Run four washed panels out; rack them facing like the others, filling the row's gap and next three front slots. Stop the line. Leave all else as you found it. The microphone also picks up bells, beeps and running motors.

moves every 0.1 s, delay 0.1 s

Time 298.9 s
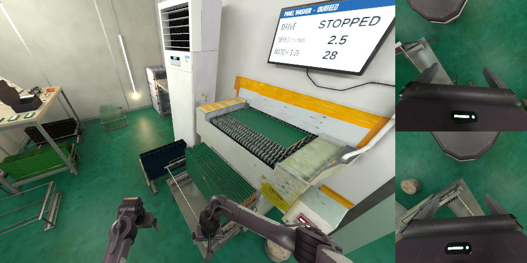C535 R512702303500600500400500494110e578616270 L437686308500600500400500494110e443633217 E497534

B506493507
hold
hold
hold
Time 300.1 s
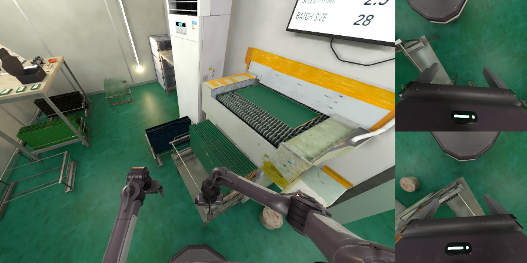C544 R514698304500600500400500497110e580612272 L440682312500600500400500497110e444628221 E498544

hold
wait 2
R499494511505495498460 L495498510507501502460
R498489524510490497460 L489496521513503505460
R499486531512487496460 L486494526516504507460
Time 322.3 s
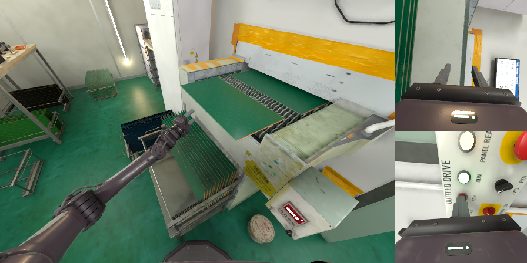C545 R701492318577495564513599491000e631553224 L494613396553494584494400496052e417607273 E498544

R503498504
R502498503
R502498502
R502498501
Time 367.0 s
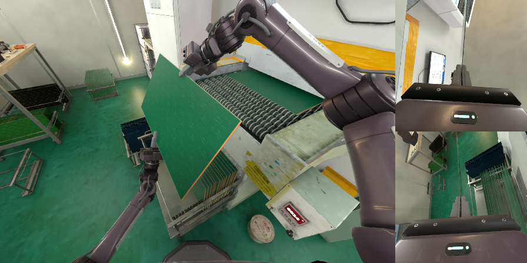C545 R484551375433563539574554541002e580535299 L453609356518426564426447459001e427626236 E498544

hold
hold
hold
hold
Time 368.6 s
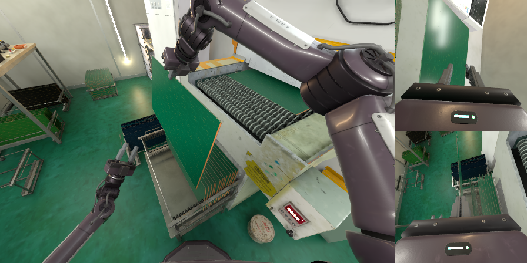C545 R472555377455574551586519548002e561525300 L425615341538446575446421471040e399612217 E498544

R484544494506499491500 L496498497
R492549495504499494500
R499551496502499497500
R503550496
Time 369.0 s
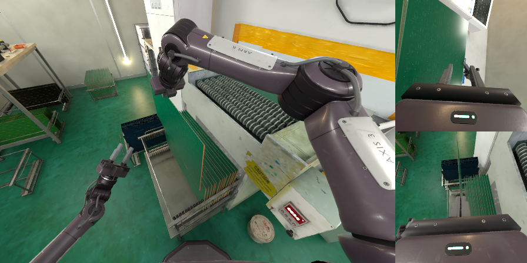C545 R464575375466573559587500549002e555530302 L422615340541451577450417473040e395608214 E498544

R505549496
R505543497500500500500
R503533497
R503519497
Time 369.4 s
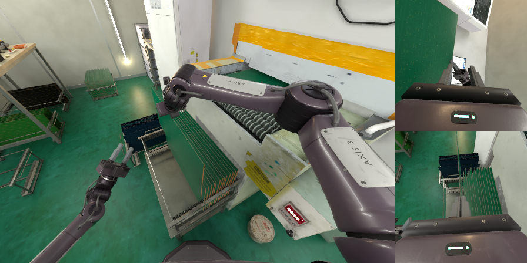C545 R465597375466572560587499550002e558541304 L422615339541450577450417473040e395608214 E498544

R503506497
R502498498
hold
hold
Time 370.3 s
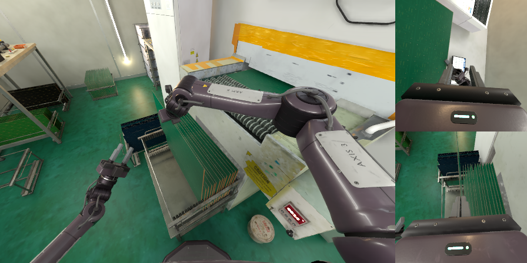C545 R466603375466573559587499550002e558544305 L422615339541450577450417473040e395608214 E498544

hold
R501507498500500501500
R500516497
R502516495
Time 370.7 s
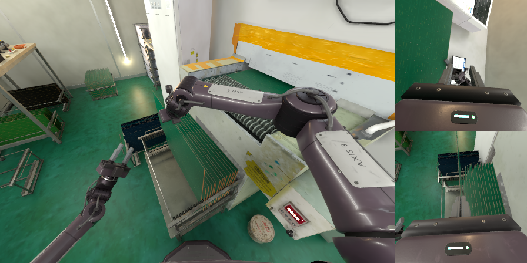C545 R466604375466573560587500550002e559545305 L422615339541450577450417473040e395608214 E498544

R504510493
R504510494
R502513497
R500517501
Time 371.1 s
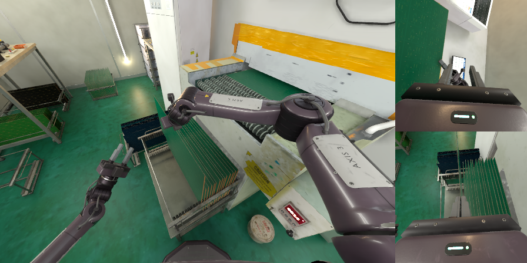C545 R466611373466573560587500550002e560548305 L422615339541450577450417473040e395608214 E498544

R499521502499500499500
R498523503498499499500
R498525503498500499500
R498527502
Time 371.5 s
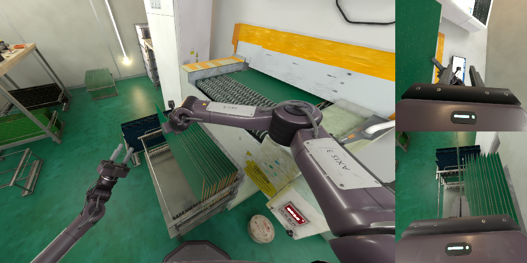C545 R465622375466574558587500550002e557553305 L422615339541450577450417473040e395608214 E498544

R499528501499500500500
R500528500499500500500
R500529498
R500527498
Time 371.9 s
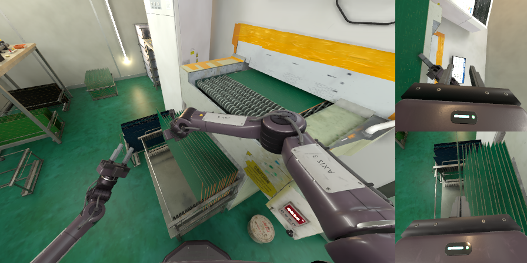C545 R465634376467574558587500550002e553560305 L422615339541450577450417473040e395608214 E498544

R500526497
R500523497
R501520497
R501516498
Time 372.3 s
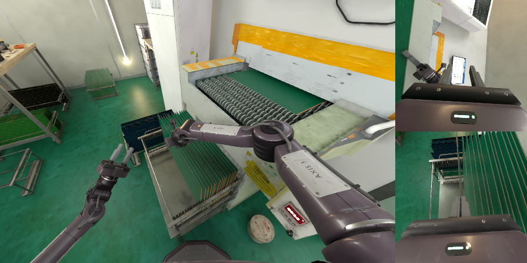C545 R464648376467575558587500550002e550567304 L422615339541450577450417473040e395608214 E498544

R501514498
R501510498
R501504498
hold
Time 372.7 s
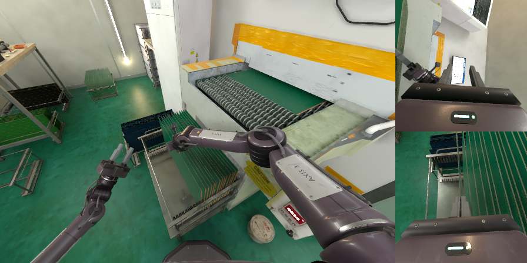C545 R464656376467575558587500550002e548571303 L422615339541450577450417473040e395608214 E498544

R501500497
hold
hold
R501497499500500500500
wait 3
R501499499500500500510
R501499499500500500507
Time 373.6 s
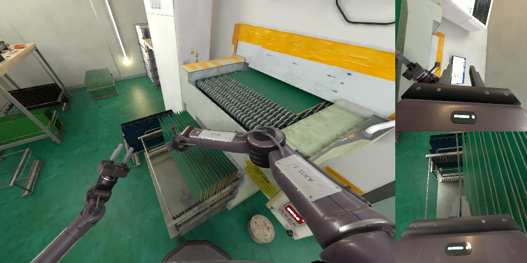C545 R464656376467575558587499550002e548571303 L422615339541450577450417473040e395608214 E498544

hold
hold
hold
hold
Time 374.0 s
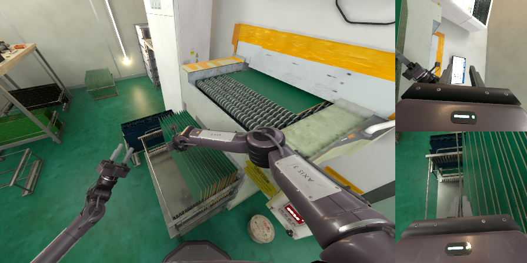C545 R464656376467575558587499550007e547571303 L422615339541450577450417473040e395608215 E498544

R501494499
R501481498500500501500
R502466498
R504453499
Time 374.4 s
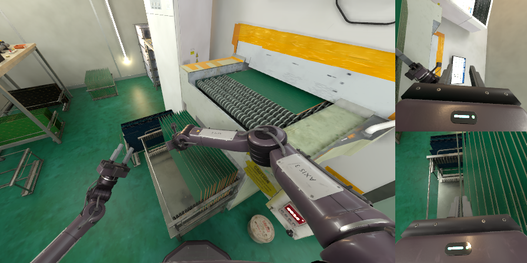C545 R464652376467575558587500550007e549569303 L422615339541450577450417473040e395608215 E498544

R508446499500501501500
R517444499502503503500
R527445499504506505493
R537448499505508506500
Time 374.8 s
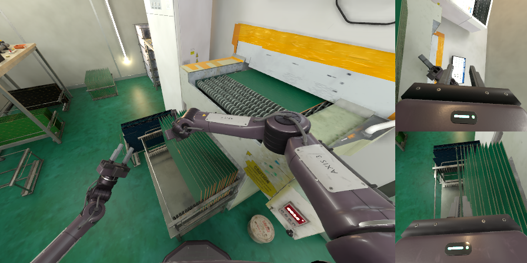C545 R468630376466573560588501548007e559558305 L422615339541450576450418473040e395608215 E498544

R543450498506509507500
R547452498506510508500
R548453498506511509500e545484485
R549453498507511509500
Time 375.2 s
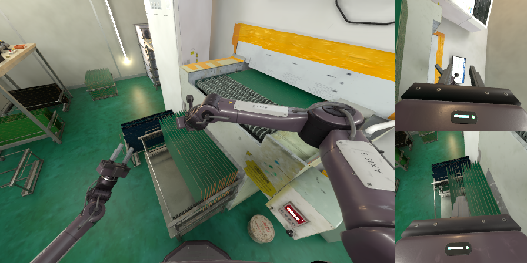C545 R485608375468564570593507536000e579551302 L422615339541450576450417473040e395608215 E498544

R549453498507510509500
R550453498507510509500
R550453499507511508500
R549453498506511508500
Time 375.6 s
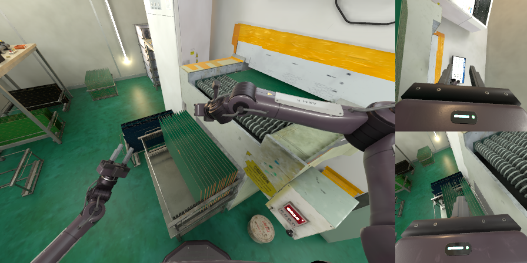C545 R506587375472551581596517523000e598546293 L422615340541450576450417473040e395609215 E498544

R549453498506511509500
R550453498507511509500
R550453497507511508500e524492471
R549453497507510508500
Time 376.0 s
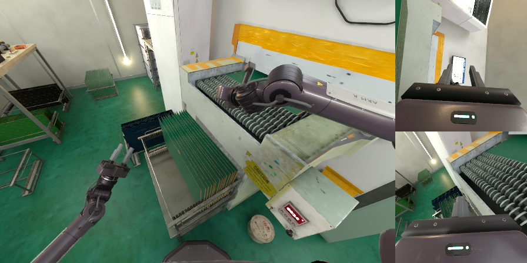C545 R528566374480540590595529509000e612544281 L422615340541450576450417473040e395609215 E498544

R549452497507510508500 L505499502499500501500
R549453497507511508500 L518499510498500503500
R549453497507511509500 L529498518498500505500
R550454496507511509500 L534498522497500506500
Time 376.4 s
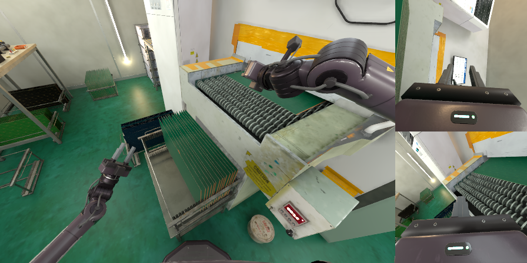C545 R549545373490528596592540498000e620541269 L426615342542452577452416474040e394608217 E498544

R551455495507511509500 L536498522496500506500
R553457492507511509500 L537498522496500506500
R554460489508512509500 L536498522496500507500
R556464487508512509500 L536498522496500507500
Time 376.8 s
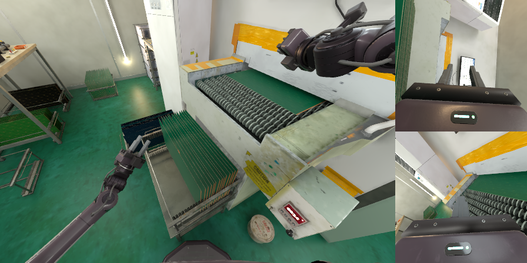C545 R572526371503517598584553488000e625542259 L441614352546460579460411478040e394610225 E498544

R558466485508512510500 L536499522497500507500
R559470482509513510500 L536499522497500506500
R560475479509513510500 L535498522496500506500
R560479476509513511500 L535498522496500507500
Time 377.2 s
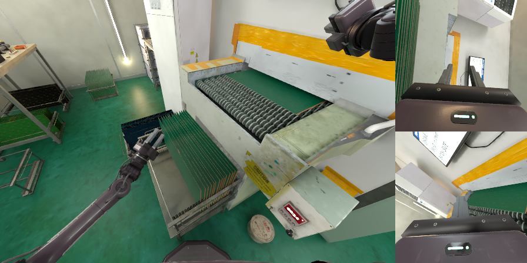C545 R597511365520506598572567481000e628545249 L457614362549469581469407483040e398612235 E498544

R560482474509513511500 L535498522496500507500
R561486473509513510500 L535498522496500506500
R561488472509514510500 L535498522496500506500
R560489471509514511500 L535498522496500507500
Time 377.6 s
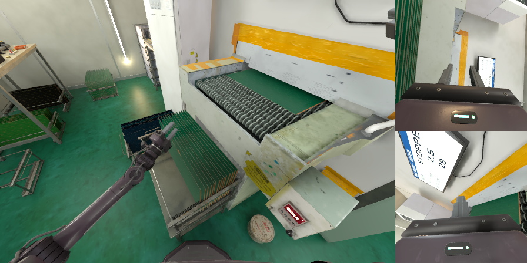C545 R625504354538498592555580478000e631549237 L473613373552478583478403488040e404614247 E498544

R559489470509513511500 L535499522496500507500
R560489470509513510500e500510486 L534499521497500506500
R560489469509513510500 L533498520497500506500
R559489470509513511500 L529498518497500505500
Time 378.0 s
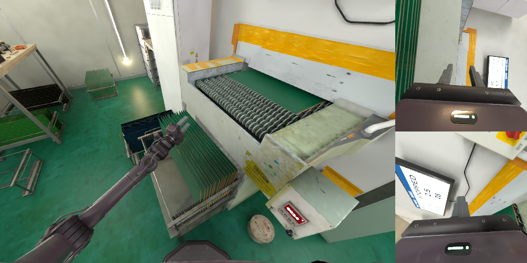C545 R652499342557495582537591481000e631553229 L489612383554488583488401493040e413614259 E498544

R559490471509513510500 L521498513497500504500
R558490474509513509500 L509499506
R554491482507511508500
R543493498504507505500
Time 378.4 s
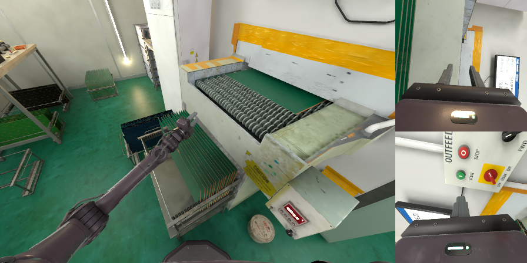C545 R676496331571494570521597487000e631554227 L498612389554494584494400497040e419613267 E498544

R529496509502503502500
R512498508
hold
hold
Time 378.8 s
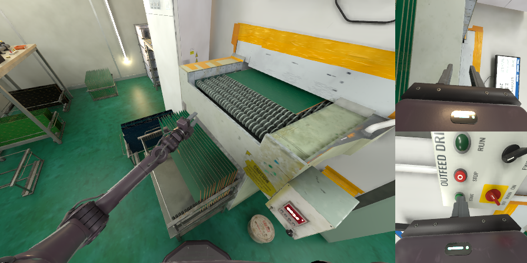C545 R693494331577496564513599491000e631551231 L498612389554495584494400497040e419613266 E498544

R498498498
hold
hold
R497499500 L499500500
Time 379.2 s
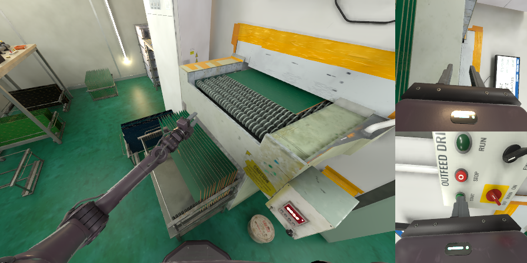C545 R693494331577496564513599491000e631551232 L498612389554494584494400497040e419613267 E498544

R496499499
R496499499
L499499499
hold
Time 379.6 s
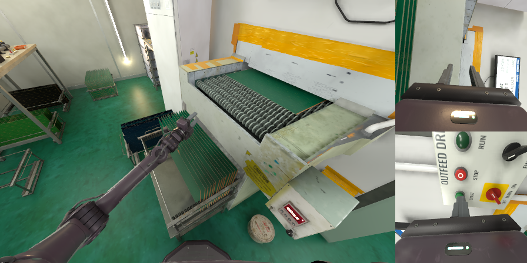C545 R692494331577496564513599491000e631551232 L498612389554494584494400497040e419613267 E498544

L499499499
R500497499
R501493498
R502492499501501499500
R503495500
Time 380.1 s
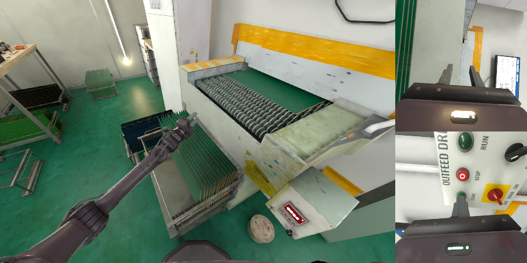C545 R693492331577495564513599491000e631551232 L498612389554494584494400497040e419613267 E498544

R503498502
R503498502
R503498502
R503498502
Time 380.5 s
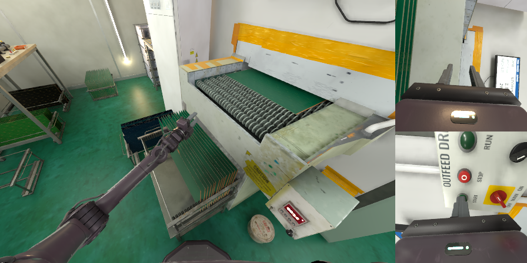C545 R695492333578495563514599491000e631550234 L498612389554494584494400497040e419613267 E498544

R502498501
R501498501
R499498499
R494499495
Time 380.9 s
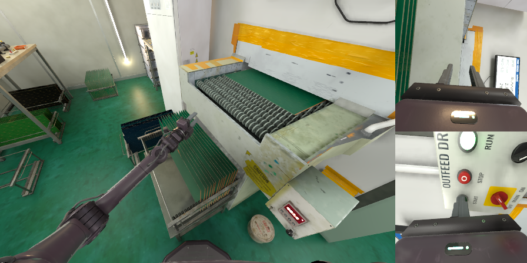C545 R696492333578495563513599491000e631550235 L498612390554494584494400497040e420613267 E498544

R492499486
R498499473
R507499465
R515499467
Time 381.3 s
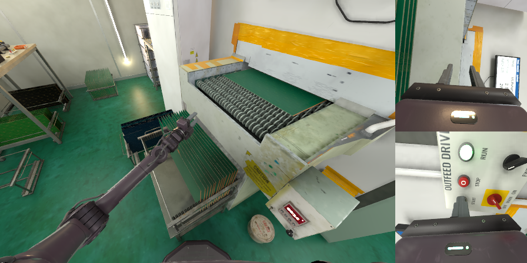C545 R695492325578495563514599491000e631552230 L498612389554494584494400497040e420613266 E498544

R515499478e500506496 Le502499501
R507499490
hold
R498499499500500500500
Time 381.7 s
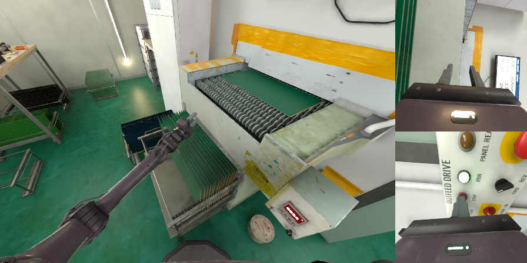C545 R700492318577495563514599491000e630555227 L498613390554495584494400497040e419613267 E498544

hold
hold
hold
hold
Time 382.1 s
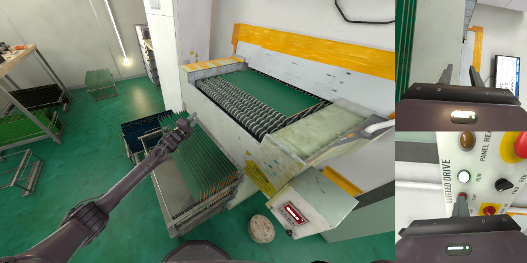C545 R700492318577495563514599492000e631555226 L498612390554494584494400497040e419613267 E498544

hold
hold
hold
hold
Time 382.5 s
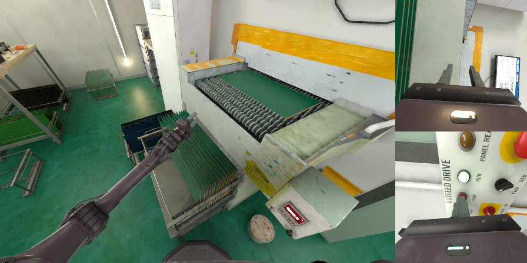C545 R700492318577495563514599492000e631555226 L498612390554494584494400497040e419613267 E498544

hold
hold
hold
hold
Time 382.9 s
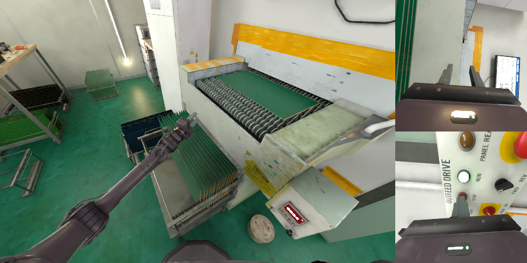C545 R700492318577495563514599492000e631555226 L498612390554494584494400497040e419613267 E498544

hold
hold
hold
hold
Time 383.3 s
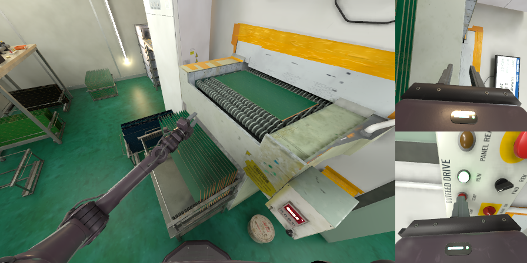C545 R700492318577495563514599492000e631555226 L498612390554494584494400497040e419613267 E498544

hold
hold
hold
hold
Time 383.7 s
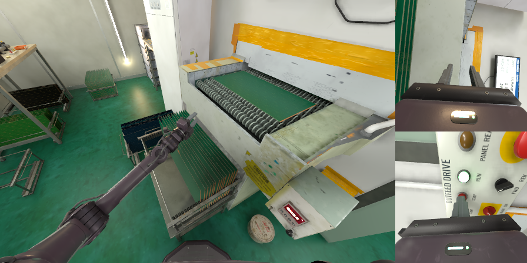C545 R700492318577495563514599492000e631555226 L498612390554494584494400497040e419613267 E498544

hold
hold
hold
hold
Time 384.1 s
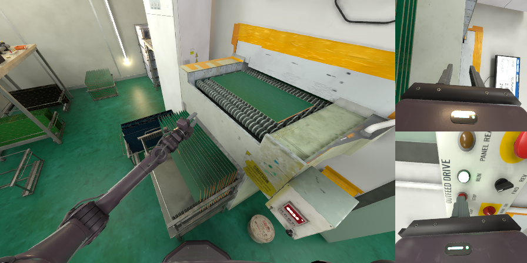C545 R700492318577495563514599492000e631555226 L498612390554494584494400497040e419613267 E498544

hold
hold
hold
hold
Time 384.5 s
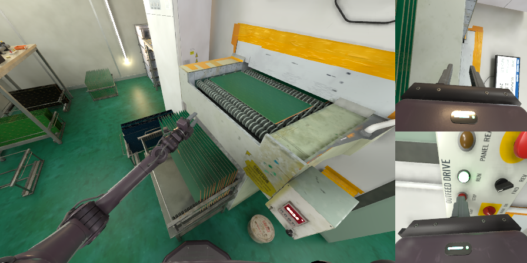C545 R700492318577495563514599492000e631555226 L498612390554494584494400497040e419613267 E498544

hold
hold
hold
hold
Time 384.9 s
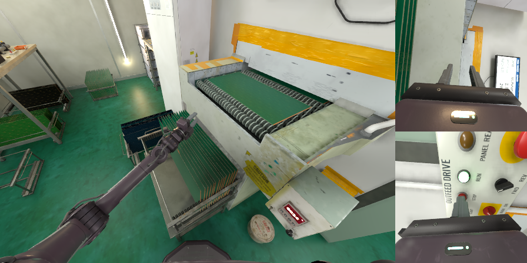C545 R700492318577495563514599492000e631555226 L498612390554494584494400497040e419613267 E498544

hold
hold
hold
hold
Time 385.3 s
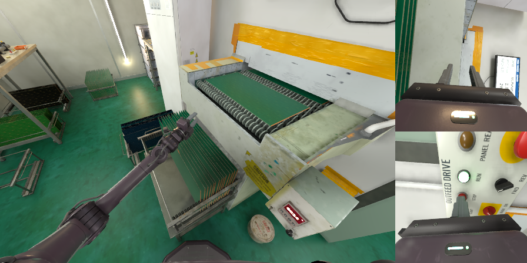C545 R700492318577495563514599492000e631555226 L498612390554494584494400497040e419613267 E498544

hold
hold
hold
hold
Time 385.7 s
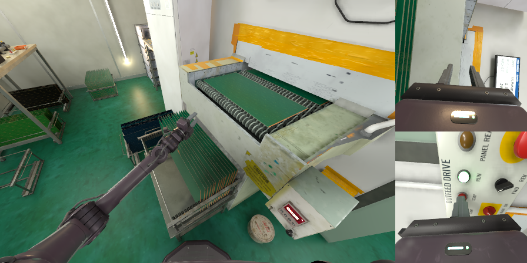C545 R700492318577495563514599492000e631555226 L498612390554494584494400497040e419613267 E498544

hold
hold
hold
hold
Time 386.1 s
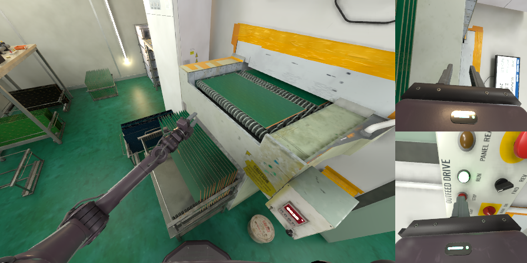C545 R700492318577495563514599492000e631555226 L498612390554494584494400497040e419613267 E498544

hold
hold
hold
hold
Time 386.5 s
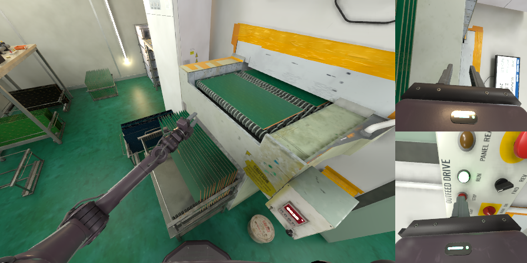C545 R700492318577495563514599492000e631555226 L498612390554494584494400497040e419613267 E498544

hold
hold
hold
hold
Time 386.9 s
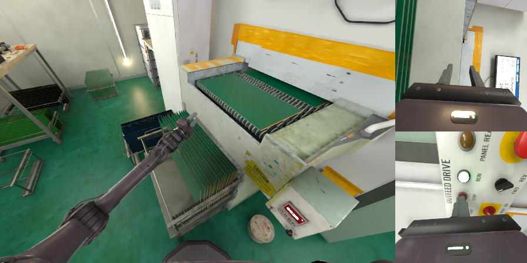C545 R700492318577495563514599492000e631555226 L498612390554494584494400497040e419613267 E498544

hold
hold
hold
hold
